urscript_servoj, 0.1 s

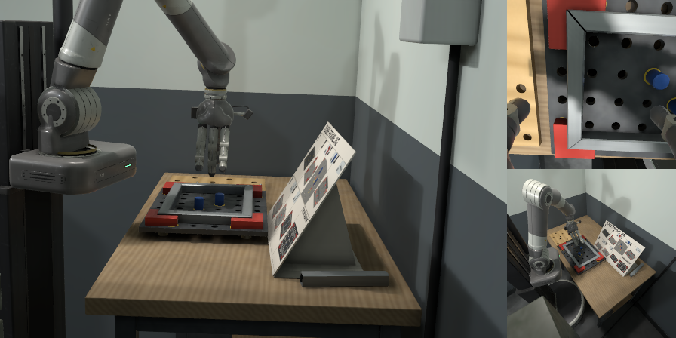R joints 1 14 55 128 -31 53 123, 317 301 111, 0 0 -100, 32 -95 0, 136, tips 0 -81 177, 30 125 157, 0 78 178, -30 126 156. Torso joints 718. Base. Camera 1007 -1409 483, -31 93 -21, 95 33 4
servoj([0.0228, 0.2524, 0.9646, 2.2327, -0.5378, 0.9181, 2.1427])
rq_move(27)
set_thumb([0.000, -0.081, 0.177])
set_index([0.030, 0.125, 0.157])
set_middle([0.000, 0.078, 0.178])
set_ring([-0.030, 0.126, 0.156])
set_torso([0.718])
set_base([0.000, 0.000, 0.0000])

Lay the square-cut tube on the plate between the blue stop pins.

servoj([0.1634, 0.1829, 0.9658, 2.2913, -0.4549, 0.8853, 1.9714])
rq_move(55)
set_thumb([0.000, -0.074, 0.176])
set_middle([0.000, 0.067, 0.178])
set_ring([-0.030, 0.124, 0.157])
set_base([0.000, 0.000, 0.0003])
